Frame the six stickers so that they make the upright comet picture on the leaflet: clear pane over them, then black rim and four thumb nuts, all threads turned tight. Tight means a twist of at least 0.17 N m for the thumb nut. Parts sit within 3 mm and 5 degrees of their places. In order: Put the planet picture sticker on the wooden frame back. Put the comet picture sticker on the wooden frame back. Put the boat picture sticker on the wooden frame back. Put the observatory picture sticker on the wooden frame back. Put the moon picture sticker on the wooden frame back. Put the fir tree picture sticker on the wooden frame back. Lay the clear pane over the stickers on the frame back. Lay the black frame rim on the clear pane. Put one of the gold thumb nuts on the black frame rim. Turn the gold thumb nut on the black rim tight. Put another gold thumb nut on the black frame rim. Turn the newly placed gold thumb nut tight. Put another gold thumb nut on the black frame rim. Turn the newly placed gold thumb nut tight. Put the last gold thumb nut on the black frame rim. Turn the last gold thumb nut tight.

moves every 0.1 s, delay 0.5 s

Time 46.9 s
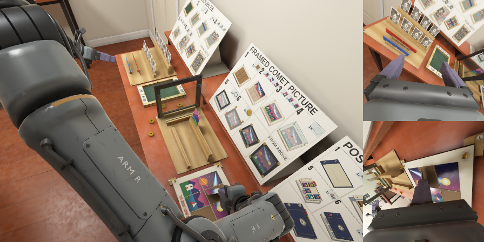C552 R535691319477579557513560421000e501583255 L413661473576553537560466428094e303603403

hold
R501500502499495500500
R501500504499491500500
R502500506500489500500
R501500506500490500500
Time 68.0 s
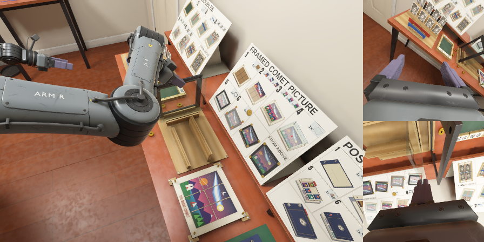C552 R500641406560577524462501592002e476582315 L367661460576553538560466428094e257603389

R506503460495483495500
R506502460495483495500
R506501460494483495500
R506501460494483495500
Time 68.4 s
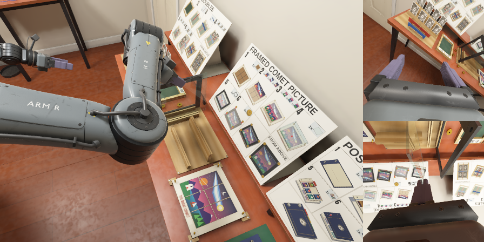C552 R501634393559575530446510583002e481578299 L368661460576553538560466428094e257603389

R506502460495483495500
R505504461495484494500
R505506462495485492500
R505509464496486490500
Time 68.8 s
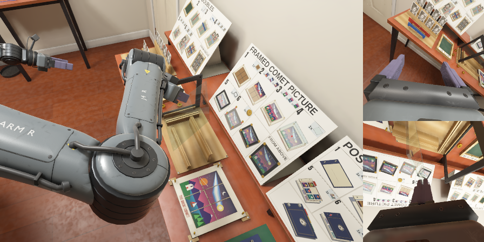C552 R503635377556573538429519568002e482571279 L368661460576553538560466428094e257603389

R505512465497487488500
R504514466498487487500
R505514467498487486500
R505514466497488486500
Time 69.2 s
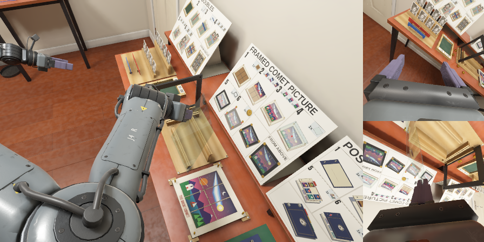C552 R506637358552571547416533544002e475558252 L368661460576553538560466428094e257603389

R505514466497488486500
R504514467498488486500
R504514466498488486500
R504514466498488487500
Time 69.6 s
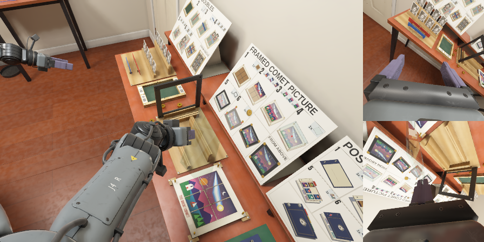C552 R508643343554563555417550525002e469553242 L367661460576553538560466428094e257603389

R504514467498488487500
R502516470498489486500
R499519474498490485500
R496521481500491485500
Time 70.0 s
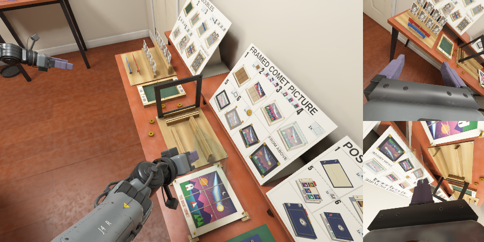C552 R510650328555553564427567507002e466552239 L368661460576553538560466428094e257603389

R492525489502491485500e502539516
R488528494503492485500e499547520
R487528498504492484500
R486528498504493485500e481556517
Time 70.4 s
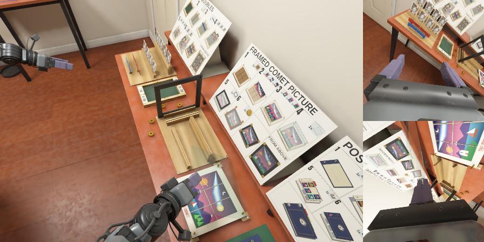C552 R511657314553544573442581493002e466557239 L368661460576553538560466428094e257603389

R488527499504494486500e472555514
R491524497503495489500e469548512
R495520498502497493500e472537511
R498516498501500495500e476528509
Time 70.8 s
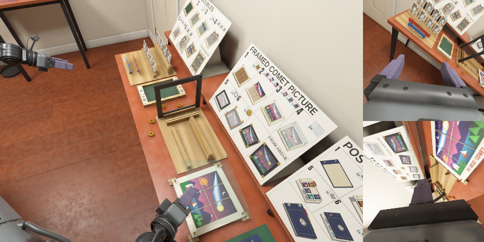C552 R506669311551528582464593491002e465577247 L368661460576553538560466428094e257603389

R500515499e478524509
R500512499500501498500e482519509
R500508500e487514507
R500504500e493508503
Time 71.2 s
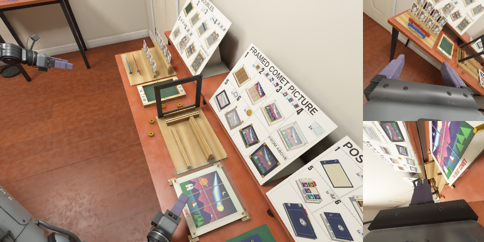C552 R502680310547516587480598493002e452598253 L367661460576553538560466428094e257603389

hold
hold
hold
R501499500501499499500
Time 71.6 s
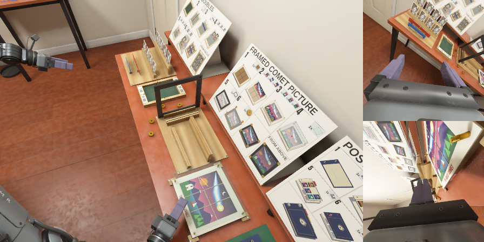C552 R501685310548514586483598494002e444606256 L367661460576553538560466428094e257603389

hold
R500500501501500499500
R501501501501500498500
R501502501e493504502
R500502500e496501498
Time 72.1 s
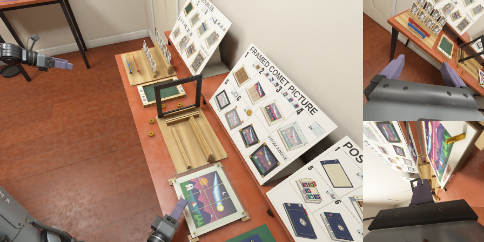C552 R501686310548514586483598494002e443607257 L368661460576553538560466428094e257603389

R500501499e497501500
R500501500e496501502
R500502501
R500502500
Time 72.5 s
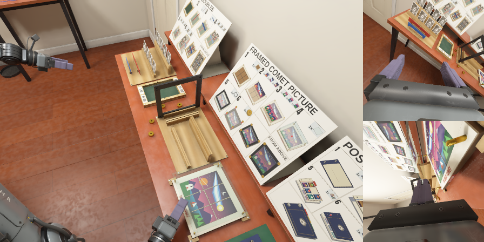C552 R502686310548512587485599494002e441610259 L368661460576553538560466428094e257603389

R500501500
R500501500e498500498
R500502500e497498496
R500502500500500500500e498498497
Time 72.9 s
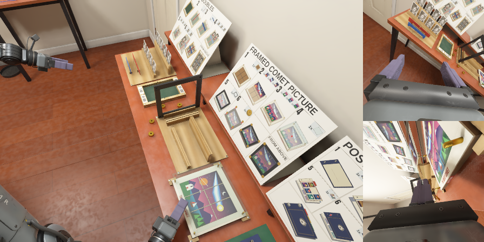C552 R502687310548512587485599494002e439611259 L368661460576553538560466428094e257603389

R500502501500500501500e501497499
R501502500499500502500e504497498
R502501500499500503500e506495497
hold
